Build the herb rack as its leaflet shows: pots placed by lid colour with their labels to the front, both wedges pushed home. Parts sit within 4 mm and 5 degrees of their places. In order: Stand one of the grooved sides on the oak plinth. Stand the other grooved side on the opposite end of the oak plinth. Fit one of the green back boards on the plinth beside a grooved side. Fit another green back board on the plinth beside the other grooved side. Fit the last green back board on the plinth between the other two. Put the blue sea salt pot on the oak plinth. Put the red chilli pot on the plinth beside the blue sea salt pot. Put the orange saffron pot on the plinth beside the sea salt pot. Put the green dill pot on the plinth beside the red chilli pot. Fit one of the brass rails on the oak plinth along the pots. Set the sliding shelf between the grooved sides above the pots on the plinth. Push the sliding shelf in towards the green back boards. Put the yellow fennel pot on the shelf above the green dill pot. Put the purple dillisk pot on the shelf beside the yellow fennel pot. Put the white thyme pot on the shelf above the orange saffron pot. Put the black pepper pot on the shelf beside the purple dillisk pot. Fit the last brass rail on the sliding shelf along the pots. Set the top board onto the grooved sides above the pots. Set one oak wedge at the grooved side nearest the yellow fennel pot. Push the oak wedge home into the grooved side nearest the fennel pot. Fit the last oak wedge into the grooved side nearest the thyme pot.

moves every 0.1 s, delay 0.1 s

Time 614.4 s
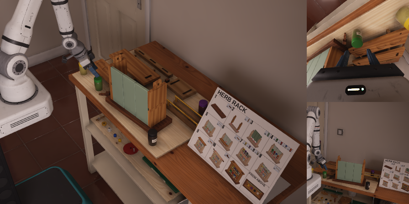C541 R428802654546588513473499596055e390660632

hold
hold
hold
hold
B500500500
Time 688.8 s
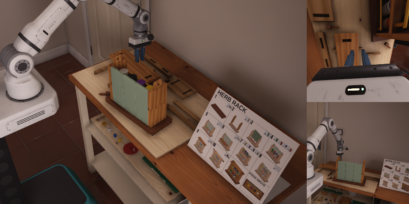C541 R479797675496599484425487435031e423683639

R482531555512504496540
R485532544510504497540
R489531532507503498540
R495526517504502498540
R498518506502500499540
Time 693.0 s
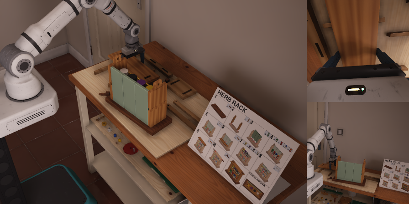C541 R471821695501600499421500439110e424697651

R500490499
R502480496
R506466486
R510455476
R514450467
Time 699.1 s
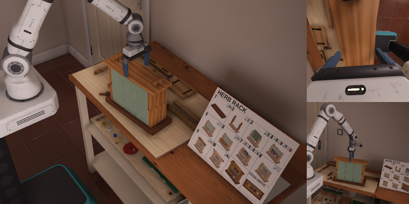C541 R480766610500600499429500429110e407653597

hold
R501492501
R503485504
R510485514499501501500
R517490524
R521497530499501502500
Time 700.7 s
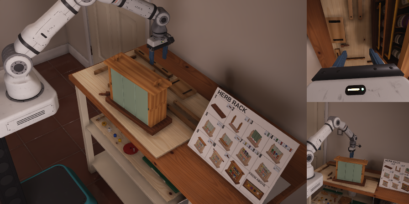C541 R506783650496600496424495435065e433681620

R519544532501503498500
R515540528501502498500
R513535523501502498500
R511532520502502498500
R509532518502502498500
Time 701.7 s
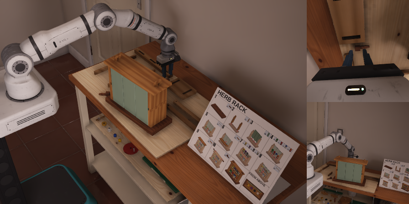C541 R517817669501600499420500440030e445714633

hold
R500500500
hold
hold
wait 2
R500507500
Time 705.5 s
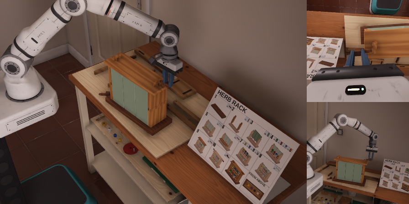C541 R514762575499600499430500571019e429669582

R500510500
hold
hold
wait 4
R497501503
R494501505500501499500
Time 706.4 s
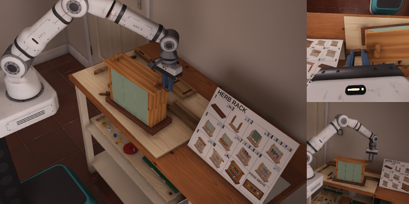C541 R514764575499600499430500571019e430670583

R493501507
R493500507
R493500507
R493500507
R493500507
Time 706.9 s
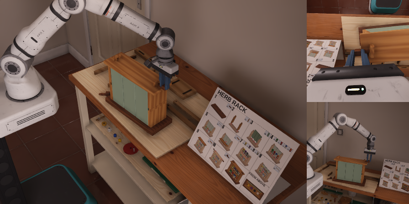C541 R510765579500600499430501572019e427667584

R495500506
R497500503
hold
hold
R500500500
R500500500500500500510
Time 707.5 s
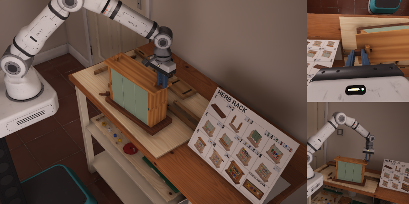C541 R509765580500600499430501572019e426666585

R500500500500500500508
hold
hold
hold
R500497500
R500494500500500500529
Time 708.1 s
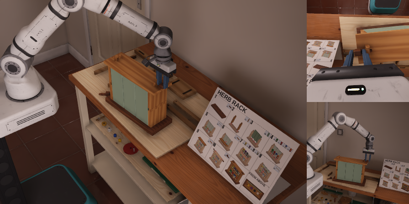C541 R509765580500600499430501572027e426666585

R500492501
R499492502
R496494504
R493497506
R494499506
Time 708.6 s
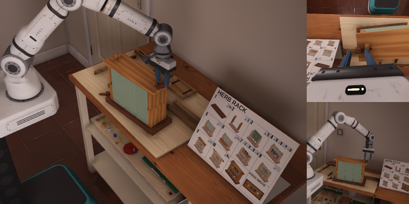C541 R508761581500600499430501572050e423664586

R497501503
R499504501
R500506500
R500507500
R500506500
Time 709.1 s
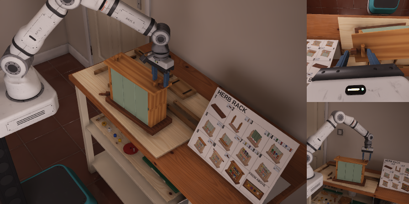C541 R506763583500600499430501572056e424664586

hold
hold
R500500500500500500491
hold
hold
hold
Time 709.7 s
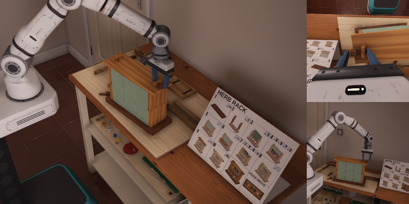C541 R507764583500600499430501572047e424664586

R499499500500500500491
R498500501
R497500503500500500490
R497500503
R497499503
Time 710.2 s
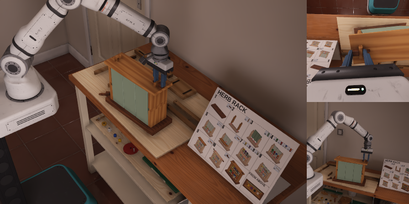C541 R505765584500600499430501572032e423664587

hold
hold
R500499500500500500507
R500499500500500500504
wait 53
R500499501501500500510
R500499501501500500509
hold
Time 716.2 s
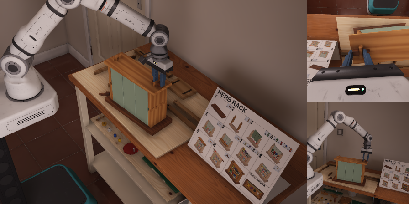C541 R505764584500600499430500571031e423664587

hold
hold
hold
R499496499
R499488500
R496482507501496499500
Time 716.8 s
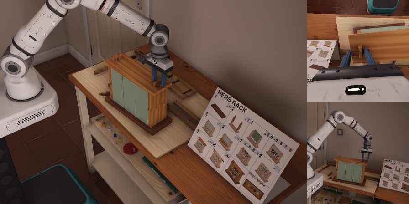C541 R505763584500600500430500571040e422663587

R489480521503489498500
R480484536505481496500
R473490547506474493500
R469496553507471492500
R467499556507470491500
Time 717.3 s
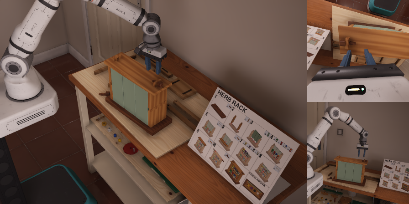C541 R496756601506599508411502546040e409653592

R467500556506471489500
R466500555506472488500
R465500554505473488490
R465500554505473487500
R463502553504474487500
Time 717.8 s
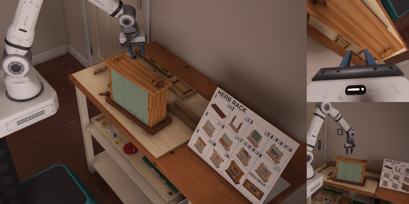C541 R477756630518595524402519497036e392646598

R461505550503475487500
R459512545501475487500
R458523538498475487500
R460535528494476489500
R463546518490477490500
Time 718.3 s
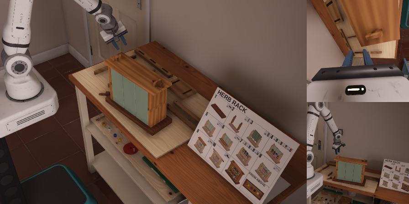C541 R456763653526590535421541455030e385644604

R467553508486477492500
R470556499482477493500
R478548495483481495500
R488533492487487497500
R496521491491492499500
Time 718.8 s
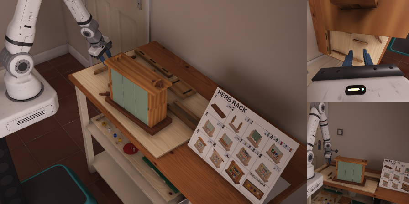C541 R441790655527594521450532420030e395651618

R498517491492494500500
R498517493492495500500
R498517493492495500500
R498517493492494500500
R500524487490491500500
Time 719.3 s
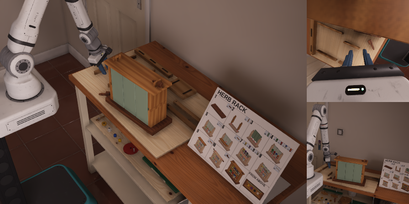C541 R440799651527596511459522411030e401657625

R503537479485488501500
R506541477485488501500
R505536483489492500500
R503525490494496500500
R500516496
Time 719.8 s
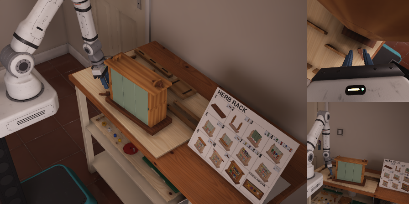C541 R442817642526596495475501403030e414670634

R500508499
R500503500
hold
hold
hold
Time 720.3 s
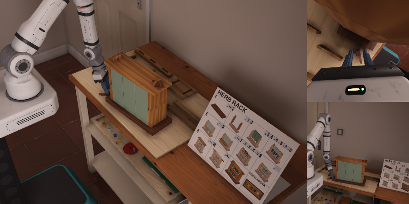C541 R442820641526596494476500403030e416672635

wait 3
R500503500
R500507500
R500511500
R500513500
R500513500
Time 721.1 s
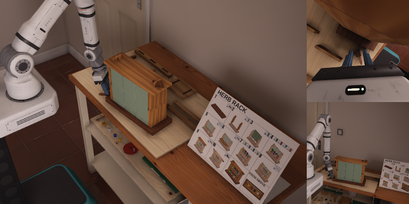C541 R443824641526596494476500403030e418676637

R500509500500500500470
R500505500
R500501500
hold
hold
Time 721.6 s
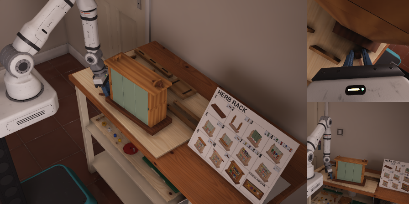C541 R443827641526596494476500403018e420678639

hold
R500499500
R500493500
R499486501500497500500
R497477506500488500500
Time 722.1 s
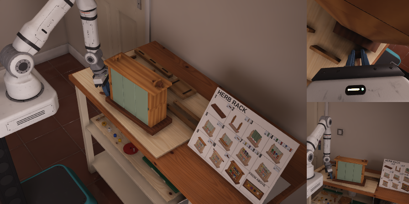C541 R443825642526596494476500403017e418676637

R495471512500479500500
R494468516500472500500
R492469517500469501500
R492471517500468501500
R491473515500467501500
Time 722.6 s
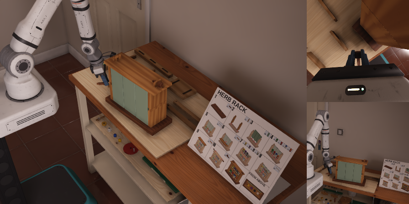C541 R439810649526596505520500402017e407662630

R492473514500467501500
R495472513500467500500
R497471512500467500500
R498471511500466500500
R499469509501465500500
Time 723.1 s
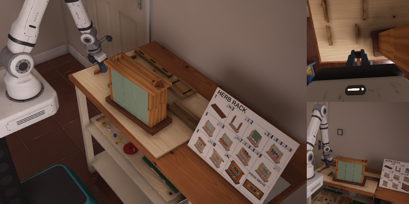C541 R436795655518597519573500432017e397653620

R501468507501464500500
R503467503501464500500
R505467499500464500500
R506468494500464500500
R507468491500464500500
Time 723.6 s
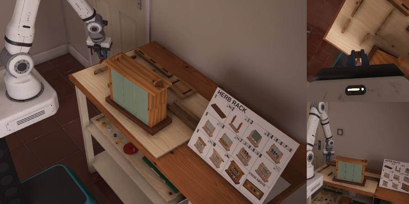C541 R437778657502596527600500492017e390647609

R509469489500465500500
R510471487500465500500
R510476486500466500500
R510482485500469500500
R508493487499475500500
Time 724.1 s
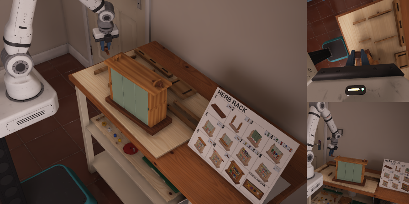C541 R442763650486596523585500553017e389646604

R506503491500482500500
R503510495500490500500
R501511498
R500508499
hold
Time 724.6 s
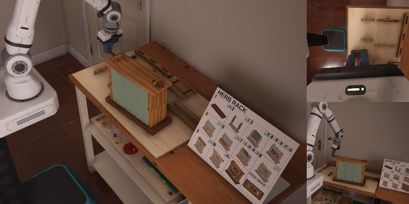C541 R444765646481596519571500571017e393647606

hold
hold
hold
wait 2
R503501497501499500500
R506502493
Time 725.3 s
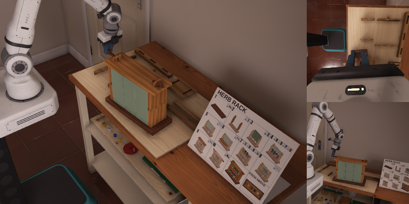C541 R445766646481596519571500571017e394648605

R508501491501499501500
R508500491
R509500491
R509500490
R509500490
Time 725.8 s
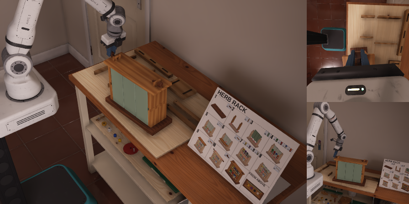C541 R449766641480596520570500571017e397649604

R509500491
R507500493
R505500495
hold
R501500499
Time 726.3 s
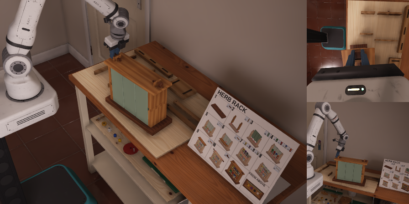C541 R452766638480596520570500571017e398649603

hold
hold
R500500500500500500510
hold
hold
hold
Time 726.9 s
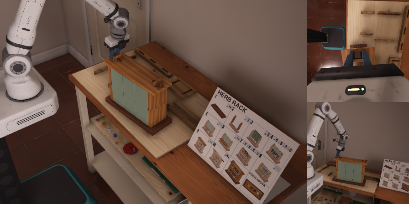C541 R452766638480596520570500571027e399649603

R500498500
R500492500
R500484501
R501476505
R503471512
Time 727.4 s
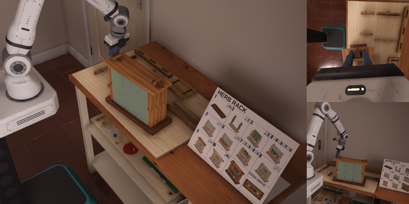C541 R453762638480596520570500571027e395648602

R507471525
R511473536
R511477536
R509480530500500500533
R505484519
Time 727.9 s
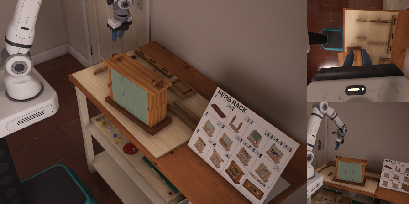C541 R457748653480596519570500571027e395648607

R503489511
R502494505
hold
hold
hold
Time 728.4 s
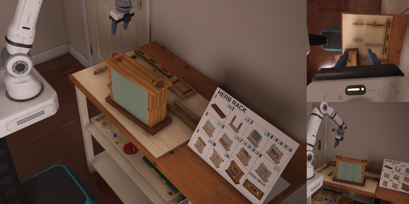C541 R458744657481596519570500571060e395648608

hold
hold
hold
hold
hold
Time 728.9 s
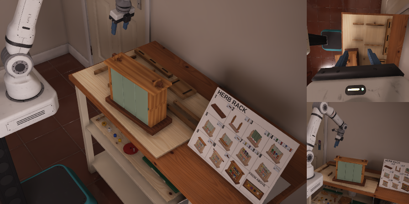C541 R458744657481596520570500571060e395648607

hold
hold
hold
hold
hold
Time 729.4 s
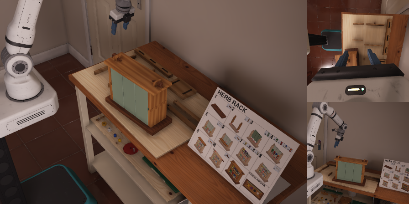C541 R458744657481596520570500571060e395648607

done
